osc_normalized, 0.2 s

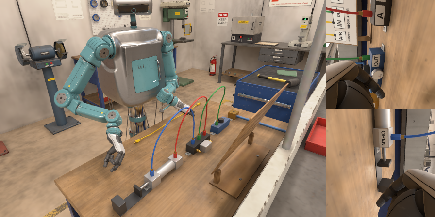R 357 -459 56, 4 -71 -70, 100 4 3, 18, tips 16 24 124, 15 71 125, 6 43 74. L 335 157 59, 0 70 -71, -100 -4 -4, 18, tips 15 -24 124, 15 -71 125, 6 -43 74. Base. Camera 988 -777 653, -62 65 -44, 73 68 -2

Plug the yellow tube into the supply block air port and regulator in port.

[0.000, 0.000, 0.000, 0.000, 0.000, 0.000, 0.62, 0.000, 0.000, 0.000, 0.000, 0.000, 0.000, 0.000, 0.000, 0.000, 0.000, 0.000, 0.000, 0.000, 0.000, 0.000, 0.63, 0.000, 0.000, 0.000, 0.000, 0.000, 0.000, 0.000, 0.000, 0.000, -0.100, 0.242, 0.000]
